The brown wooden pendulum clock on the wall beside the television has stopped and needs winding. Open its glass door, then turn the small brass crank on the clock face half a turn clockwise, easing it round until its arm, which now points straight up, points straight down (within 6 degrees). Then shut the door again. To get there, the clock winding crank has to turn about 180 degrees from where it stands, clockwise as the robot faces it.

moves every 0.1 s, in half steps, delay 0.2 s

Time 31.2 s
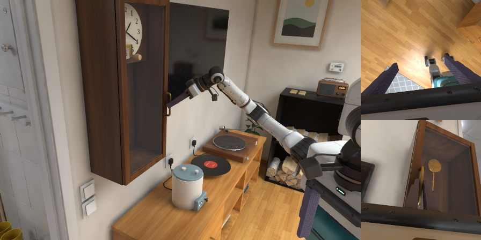C520 R488595548423561521474500404021e595603550 L570601340500600500474500597128e638555318

R509498498500500500508
R521490494
R541480487500500500520
R563470483
R573466479500500500518
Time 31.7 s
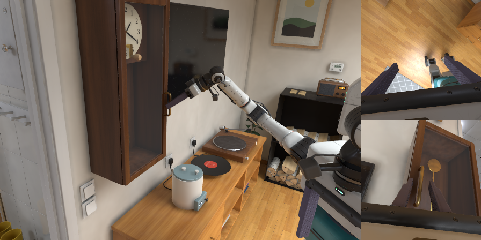C520 R490595547424561521474500404044e595603550 L570602340500600500474500597128e638555318

R573464479
R563470483499500498508
R546480486
R527488491
hold
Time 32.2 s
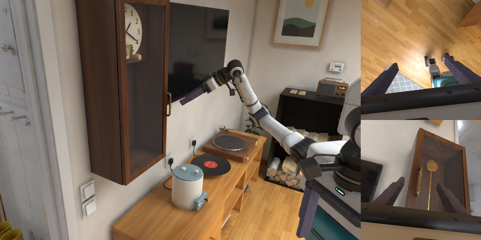C520 R508586543423561521474500404090e599605552 L570602340500600500474500597128e638555318

R502500499502500499500
hold
R500500500
hold
hold
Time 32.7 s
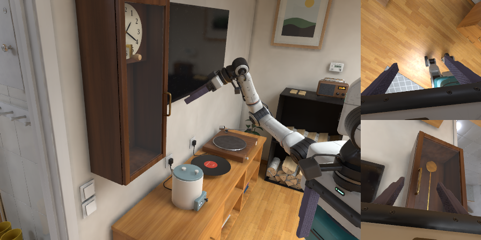C520 R511585541424561521474500404090e599605552 L570602340500600500474500597128e638555318

hold
hold
hold
hold
hold
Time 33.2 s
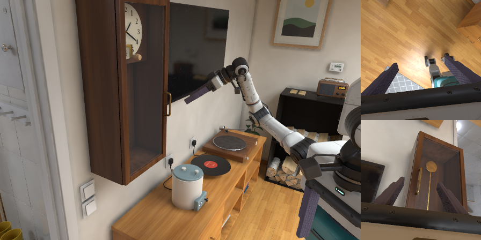C520 R511585541424561521474500404090e599605552 L570602340500600500474500597128e638555318

hold
hold
hold
hold
hold
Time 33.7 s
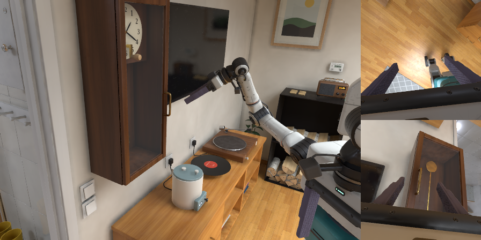C520 R511585541424561521474500404090e599605552 L570602340500600500474500597128e638555318

done
